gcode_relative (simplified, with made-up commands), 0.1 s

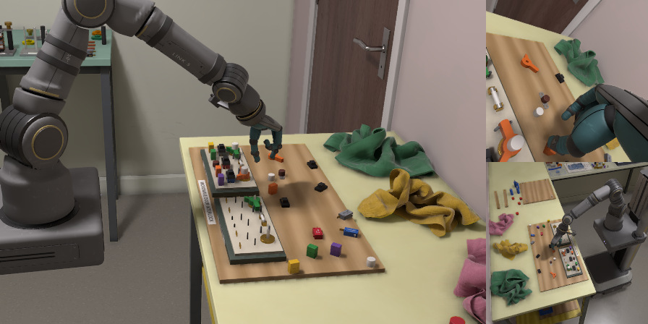R 540 97 90, 0 0 -100, 95 32 0, 16, tips 13 19 105, 13 60 105, 5 36 62. Base. Camera 169 -1134 676, 23 88 -43, 97 -23 4

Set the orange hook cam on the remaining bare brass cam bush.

G91 G1 X8.7 Y20.2 Z0.1 A0.3 B-0.1 C-2.2 S16.0
